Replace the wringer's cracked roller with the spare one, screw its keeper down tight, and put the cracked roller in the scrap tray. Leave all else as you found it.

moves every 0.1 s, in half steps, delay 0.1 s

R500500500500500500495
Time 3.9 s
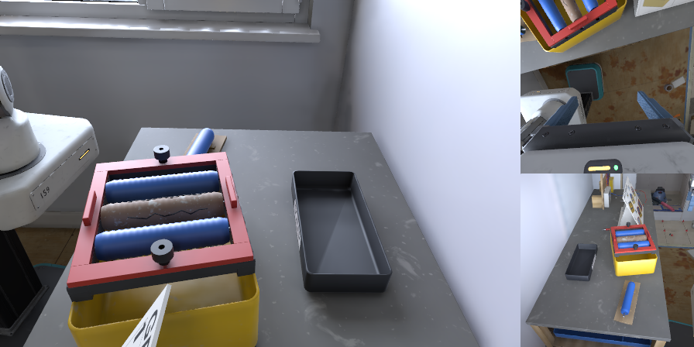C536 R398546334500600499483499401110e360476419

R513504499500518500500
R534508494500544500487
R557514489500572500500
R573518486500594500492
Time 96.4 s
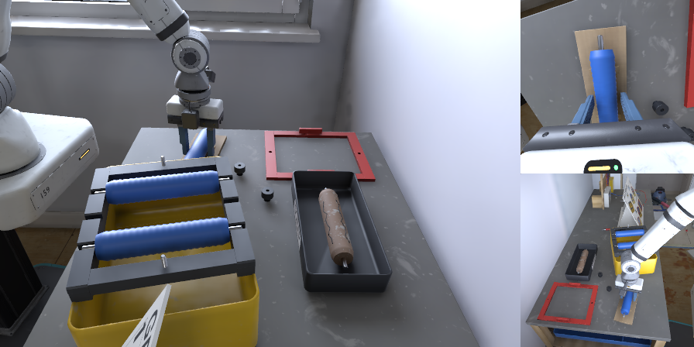C536 R466617430500600500599500483044e405487425

R500500500500500500490
R500500500500500500490
R500496500500500500490
R500476500
R500448500
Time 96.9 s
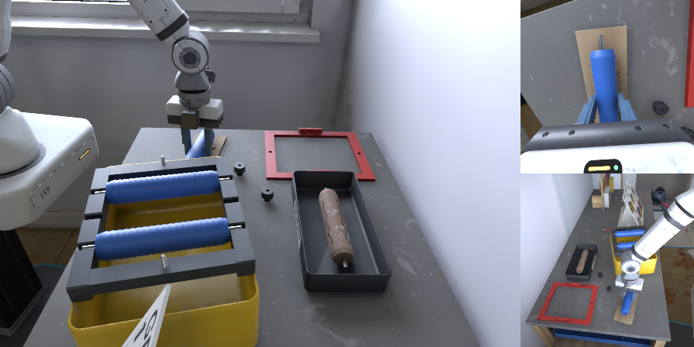C536 R466617430500600500599500483037e405487425

R498414501
R498392501
R500380500500504500500
R500378496500510500500
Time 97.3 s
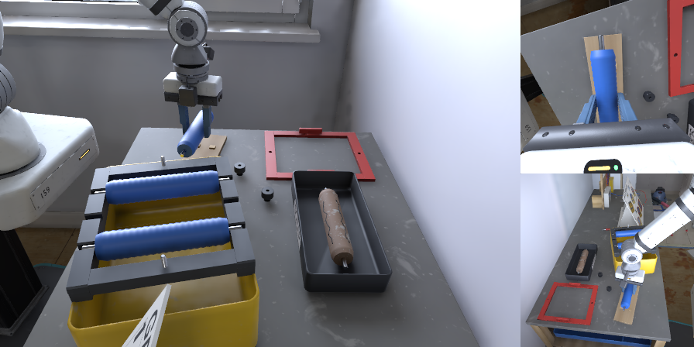C536 R466601430500600500599500483037e394482424

R499388475501522502500
R500404449501534502500
R501438416500544500500
R501470392498548501500
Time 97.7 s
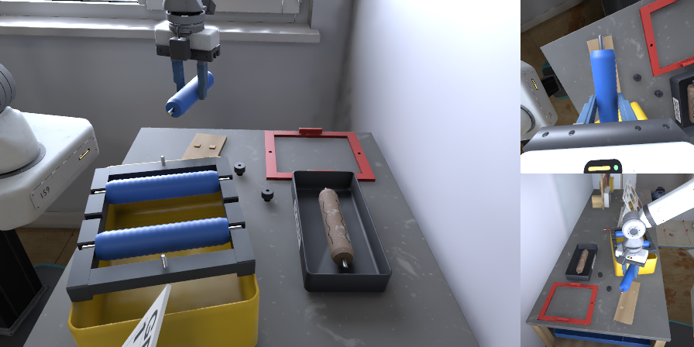C536 R466578425500600501595500469037e381478422

R502492378498548501500
R502500375498548501500
R501500376498548501500
R501500376498548501500
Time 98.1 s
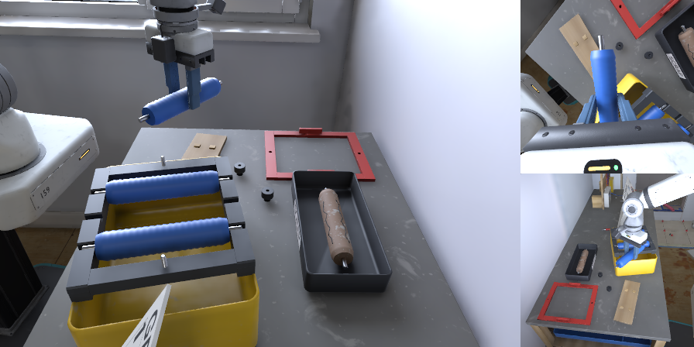C536 R466574401500600501579501438037e381478417

R502502375497548499500
R502502375497548499500
R501502376498548501500
R502504378498548501500
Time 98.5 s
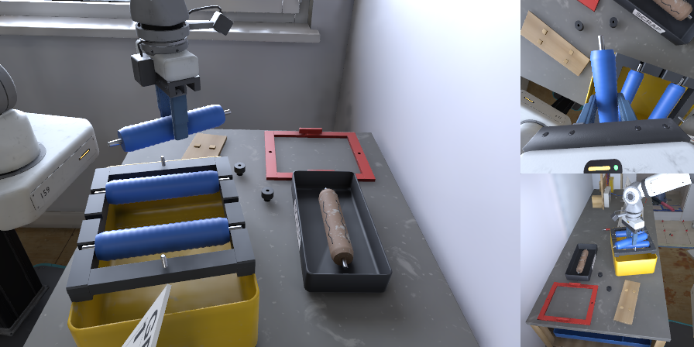C536 R466574375500600500553500415037e386480410

R502512387498544501500
R501522404499536498500
R500528442499522498500
R500530477
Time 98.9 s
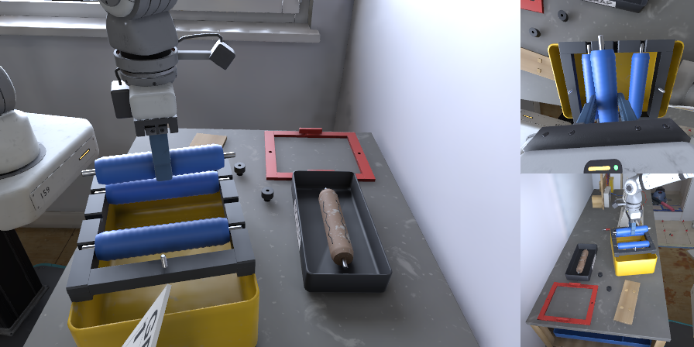C536 R466576352500600501524501403037e393484400

R501522497
hold
R500502500
hold
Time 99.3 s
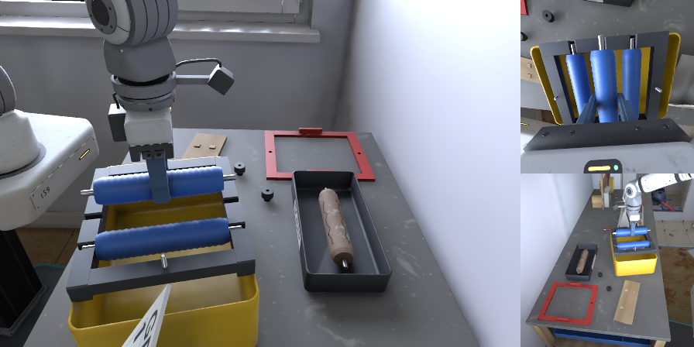C536 R466581349500600500520500402037e394485397

hold
R500500500
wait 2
R498520501
R497538499500502500500
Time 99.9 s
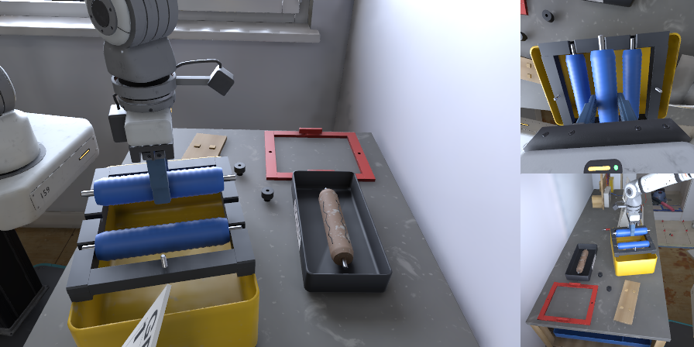C536 R466581349500600500521500402037e395485397

R499546498
R500540500
R500532500
R500522500
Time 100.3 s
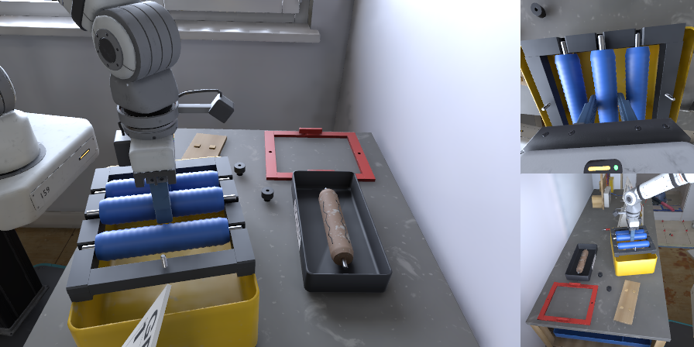C536 R466590349500600500520500402037e397487396

R500512500
hold
hold
R499502498500500500511
hold
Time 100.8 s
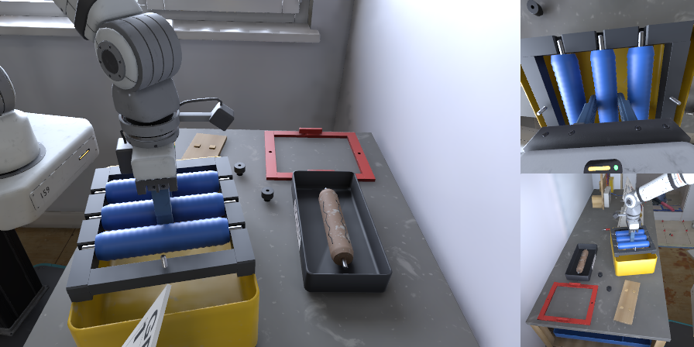C536 R466593349500600500520500402037e398487395

hold
R500500500
hold
hold
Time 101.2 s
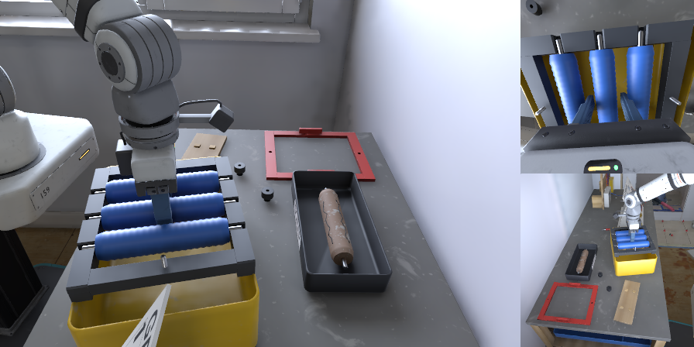C536 R466593349500600500520500402048e398487395

R500484500
R500458500
R508434509500500500497
R522418524500502500497
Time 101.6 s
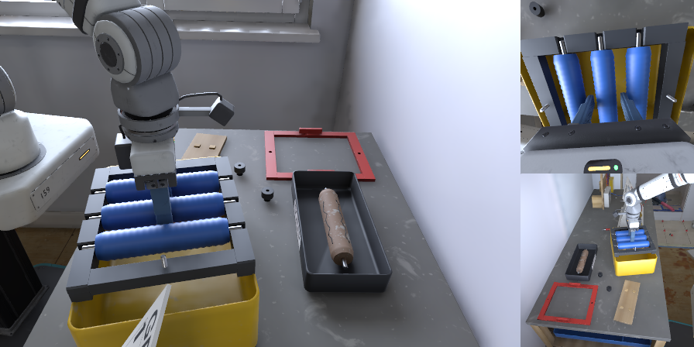C536 R466589349500600500520500402048e397487396

R546430549500504500500
R572460574501506502500
R588488589501506502492
R593500593500506500500
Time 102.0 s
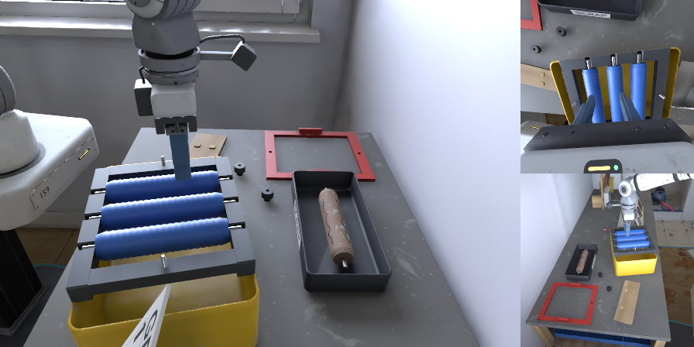C536 R475576359500600500517500402045e397485401

R590500596500506500496
R591500594500508500500
R593502593502508499495
R593500593502508499500
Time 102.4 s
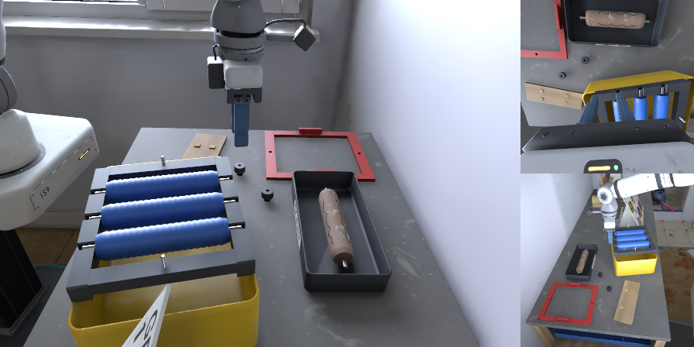C536 R494575379499600499512500401033e409490406

R591498594502506499496
R591500594499506498500
R590512593499506498496
R586528589502508499500
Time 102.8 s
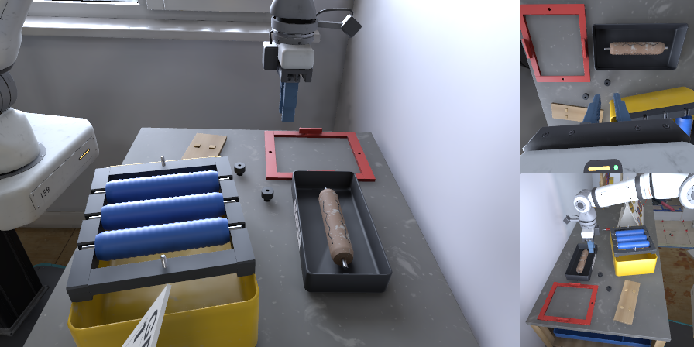C536 R511575396499600500508500400024e423499412

R572560574502508499500
R550594549502506499500
R527612526500506500500
R510614508
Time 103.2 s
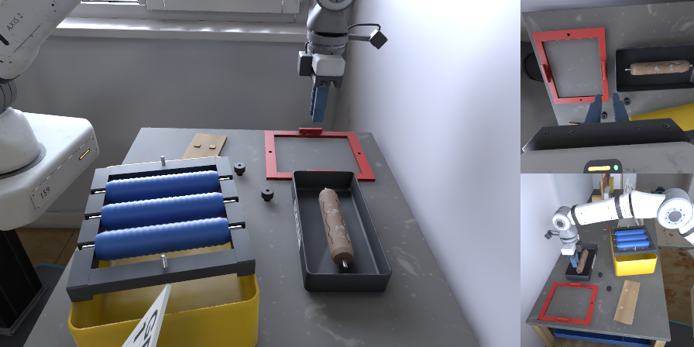C536 R529587414499600500502500400020e437512418

R500596500501502497500
R497566499
R499534498
R500516500
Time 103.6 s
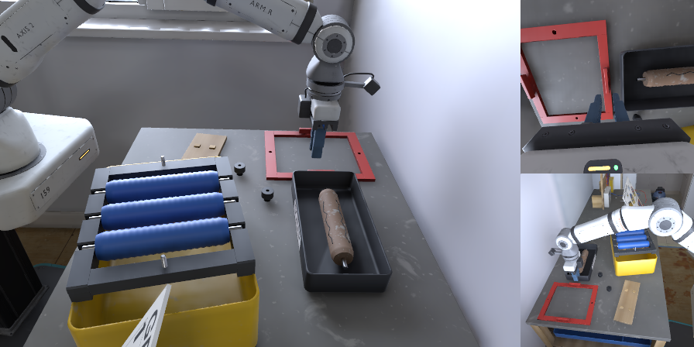C536 R530606415500600500500500400020e441518418

R499506498
R499502498
hold
hold
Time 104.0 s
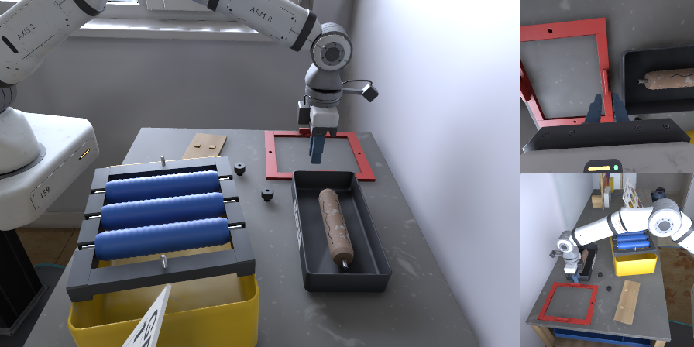C536 R530610415500600500500500400020e442519418

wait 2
R500514500
R501530502
R501538502
R503534501
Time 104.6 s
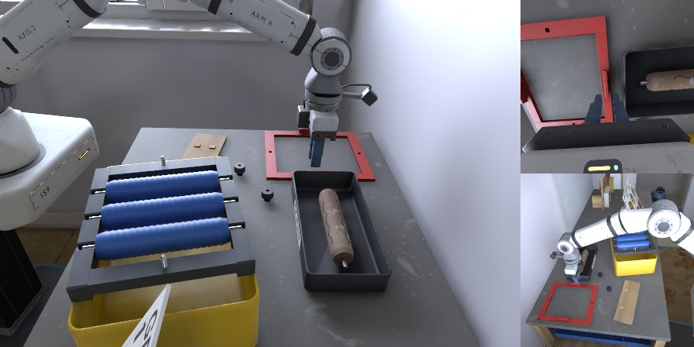C536 R530613415500600500500500400020e442520418

R500528500
R499524498
R500512500500502500500
hold
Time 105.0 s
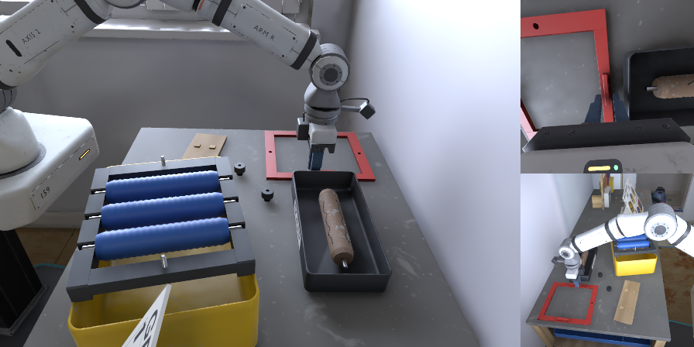C536 R530618415500600500500500400020e444522418

hold
hold
R499500498500500500480
hold
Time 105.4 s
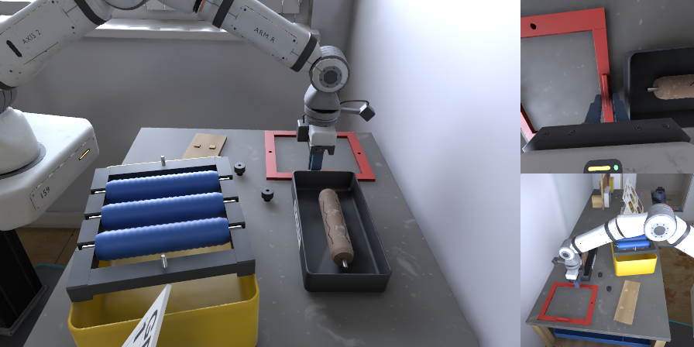C536 R530620415500600500499500400020e444523418

hold
hold
hold
hold
R500484500
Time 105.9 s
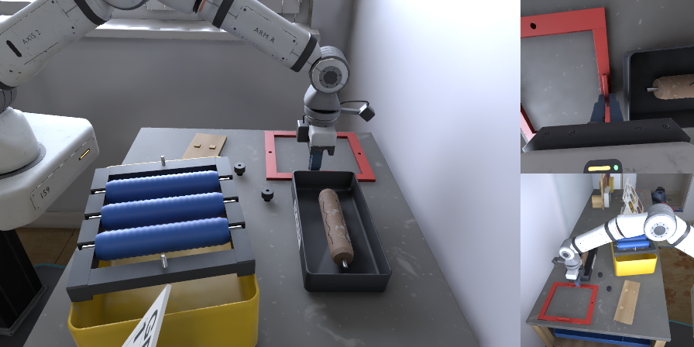C536 R530620415500600500499500400007e444523418

R498458501
R499424503
R498396501
R499382498
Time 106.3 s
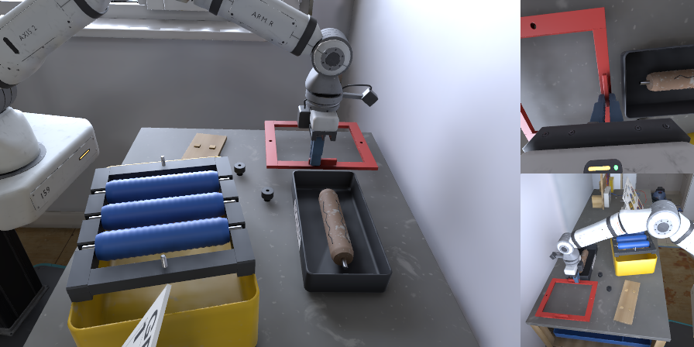C536 R530609415500600500499500400007e442520418

R495378496
R484384489500506500500
R465392477500516500500
R443410459500526500500
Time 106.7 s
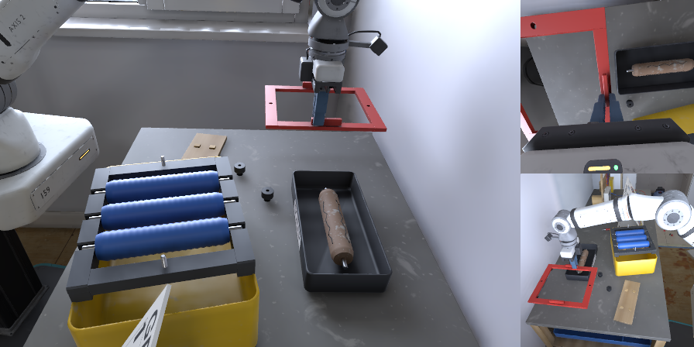C536 R528585413500600499496499400007e436512418

R422436444503534501500
R409464433503540501500
R403484427500542500500
R400494427500542500500
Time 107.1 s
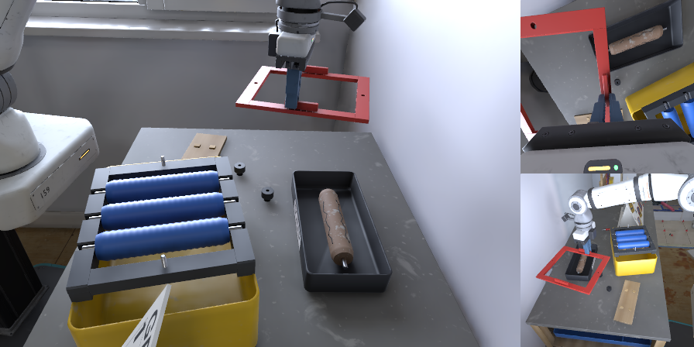C536 R511573401500600500471500404007e422498414

R399498428501544502500
R399498428501544502500
R400500427501544502500
R400498427500542500500
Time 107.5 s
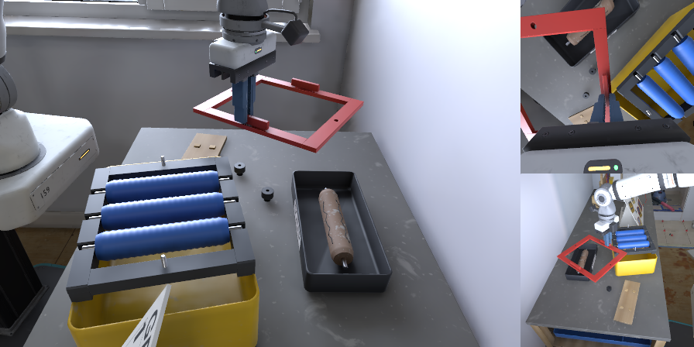C536 R490573386500600500442500418007e406488409

R400498427500542500500
R400498427500544500500
R403498427500544500500
R402498426500544500500
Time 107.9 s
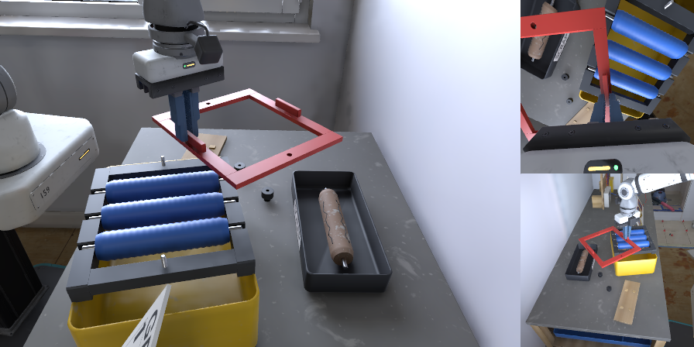C536 R469573370500600500419500441007e391482407

R400498427498544501500
R403502427498542501500
R410506431500540500500
R430516446500530500500
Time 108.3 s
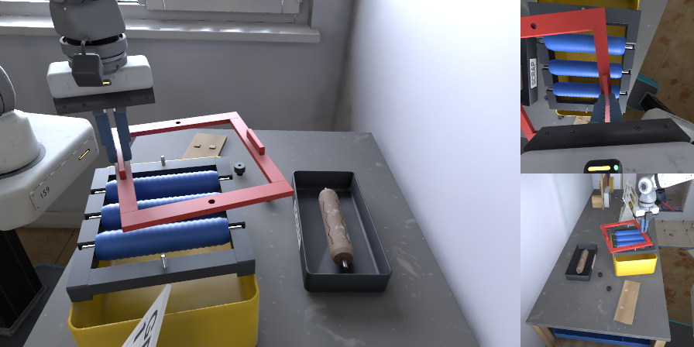C536 R449573355500600500405500469007e380479407

R462524471500516500500
R488526491
R498516497
R501506497500500500500
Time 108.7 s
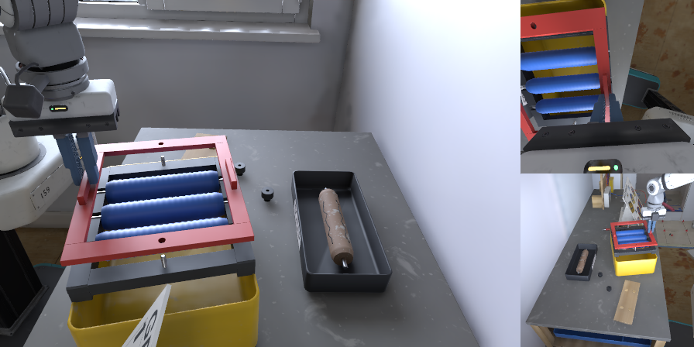C536 R441577349500600500402500480007e378479405

hold
R501500502499500498500
R500498500
hold
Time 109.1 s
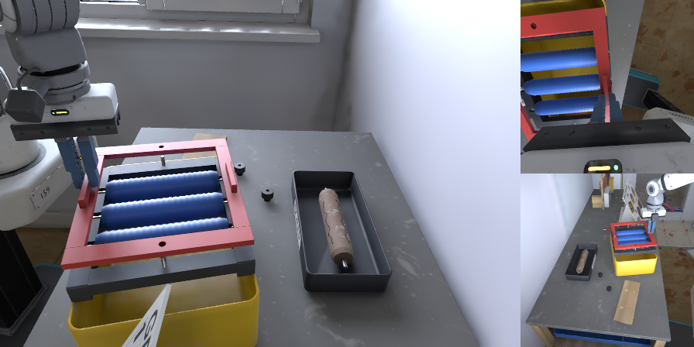C536 R441579349499600500402499480007e378479405

hold
R500500500
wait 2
R502504499
R502510499
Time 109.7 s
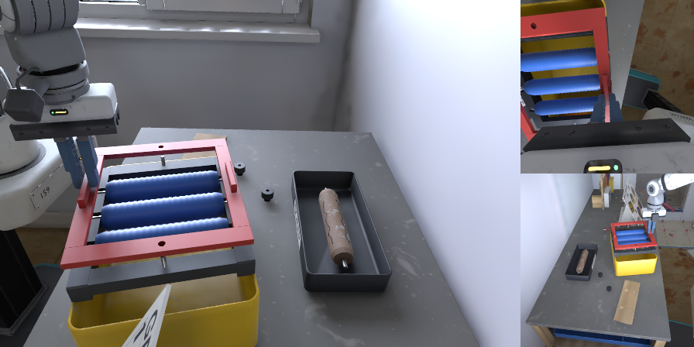C536 R441579349500600500402500480007e378479405

R501514497
R499514498
R500516500501502497500
R501516502
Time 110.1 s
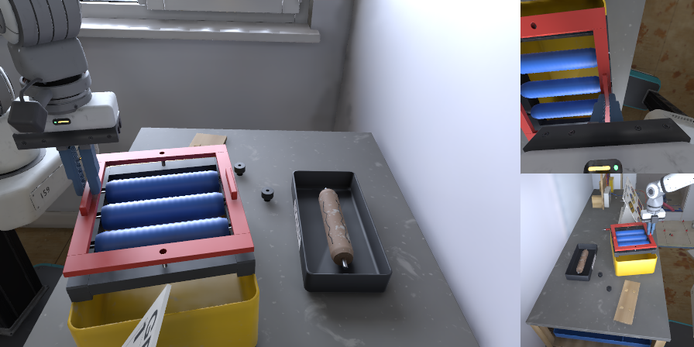C536 R441582349500600500402500480007e379479404

R500518500
R500516500
R500510500
hold
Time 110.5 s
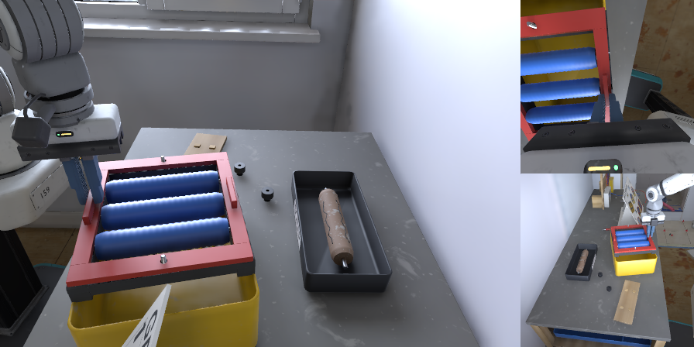C536 R442585349500600500402500481007e380480403

hold
R500500500499500503511
hold
R500500500500500500500
hold
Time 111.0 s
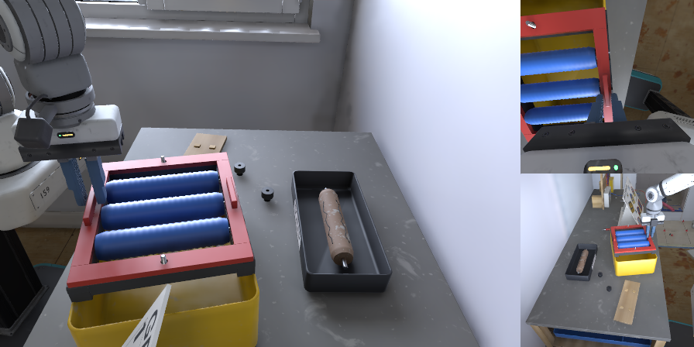C536 R442586349499600500402499480018e381480402

R500494500
R500474500
R503454505500496500500
R516446527500480500503
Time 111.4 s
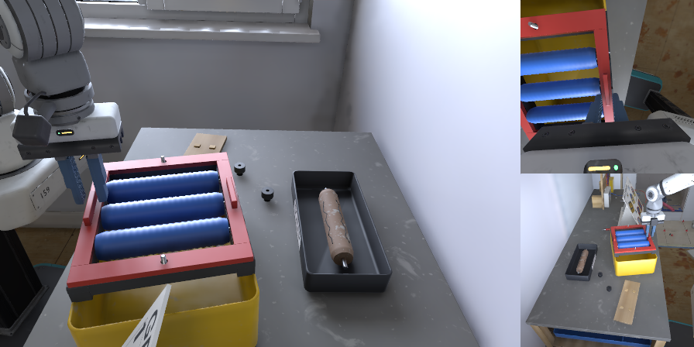C536 R442584349500600500402500481018e380480403

R537454555500462500507
R557472580500444500500
R566490595500432500504
R569498601501426502500
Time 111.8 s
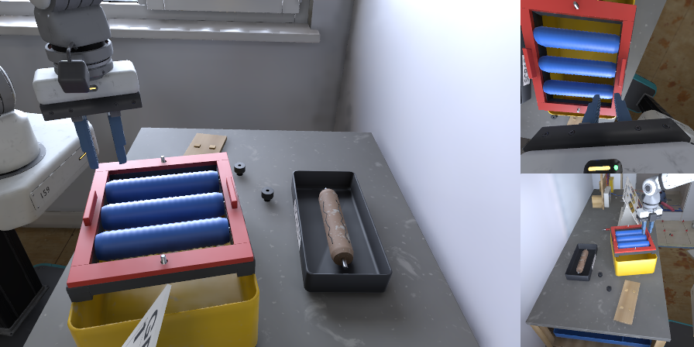C536 R449574359500600499410500457025e378478408

R570500602503426501504
R570502602502426499500
R570502602502426499504
R570500602502426499500
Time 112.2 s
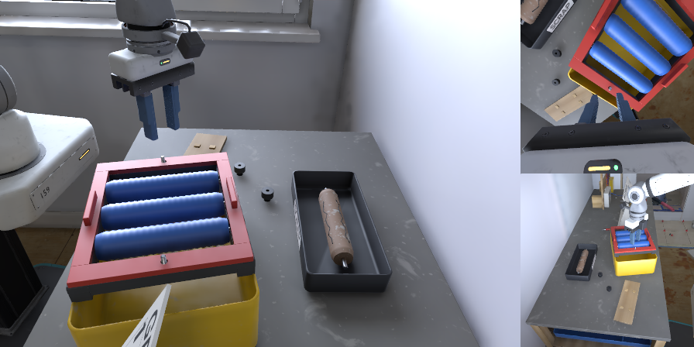C536 R463574380499600499444499417033e383479412

R572500601502426499504
R571502600502426499500
R568512599502424499500
R563538590502422499500
